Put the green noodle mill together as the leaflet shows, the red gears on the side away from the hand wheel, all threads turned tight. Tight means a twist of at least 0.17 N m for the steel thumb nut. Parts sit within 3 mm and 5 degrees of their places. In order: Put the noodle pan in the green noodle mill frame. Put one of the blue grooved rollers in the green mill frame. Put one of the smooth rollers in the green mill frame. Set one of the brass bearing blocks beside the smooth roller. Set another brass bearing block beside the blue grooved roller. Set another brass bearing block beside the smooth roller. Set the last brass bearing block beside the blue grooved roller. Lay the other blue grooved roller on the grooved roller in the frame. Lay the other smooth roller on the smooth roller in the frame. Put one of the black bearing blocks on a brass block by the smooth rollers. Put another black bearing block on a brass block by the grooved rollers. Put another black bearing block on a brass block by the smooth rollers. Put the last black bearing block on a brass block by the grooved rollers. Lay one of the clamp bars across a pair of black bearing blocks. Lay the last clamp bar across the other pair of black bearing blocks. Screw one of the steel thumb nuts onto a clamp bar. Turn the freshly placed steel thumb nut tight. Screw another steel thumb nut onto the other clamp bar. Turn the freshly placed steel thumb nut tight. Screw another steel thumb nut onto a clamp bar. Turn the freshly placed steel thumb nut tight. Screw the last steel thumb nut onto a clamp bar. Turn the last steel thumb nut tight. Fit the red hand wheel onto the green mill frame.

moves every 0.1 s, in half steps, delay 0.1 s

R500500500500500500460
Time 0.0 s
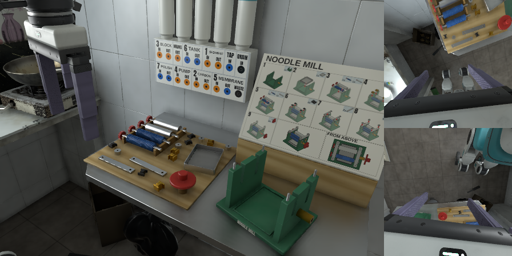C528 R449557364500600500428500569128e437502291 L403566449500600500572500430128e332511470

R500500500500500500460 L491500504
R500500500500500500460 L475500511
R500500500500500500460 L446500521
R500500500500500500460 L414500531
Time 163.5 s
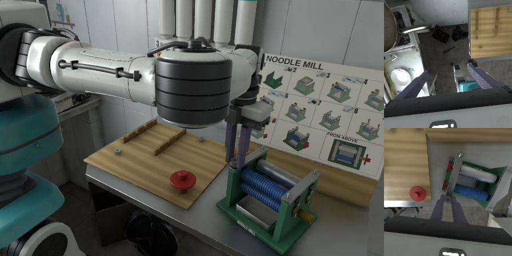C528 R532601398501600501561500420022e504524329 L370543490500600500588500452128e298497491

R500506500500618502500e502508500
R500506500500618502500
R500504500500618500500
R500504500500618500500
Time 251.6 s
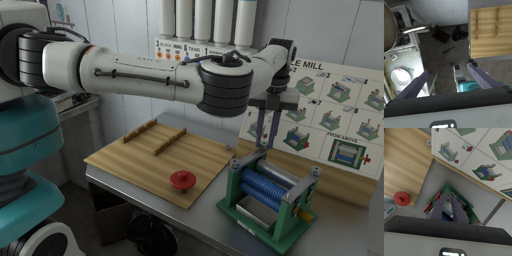C528 R557601420500600500590500457023e516534357 L370543490500600500588500452128e298498491

R498500500500616500500
R498500500500616500500
R498500500500618500500
R498500500500618500500
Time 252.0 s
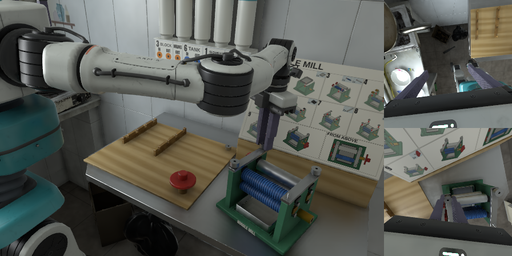C528 R557601420500600500534500406023e516534357 L370543490500600500588500452128e298498491

R498500500500616500500
R498500500500616500500
R498500502500616500500
R498500502500616500500e500492498
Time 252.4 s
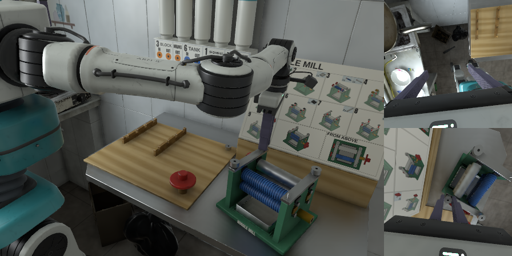C528 R557601420500600500438500421023e516534357 L370543490500600500588500452128e298498491

R498500502500616500500
R498500502500618500500
R500500502500608500500
R500500502500566500500
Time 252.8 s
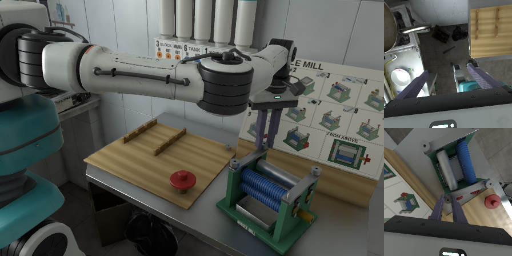C528 R556601420500600500401500488023e516533357 L370543490500600500588500452128e298497491

R500500502500524500500
hold
hold
R500500502500498500510
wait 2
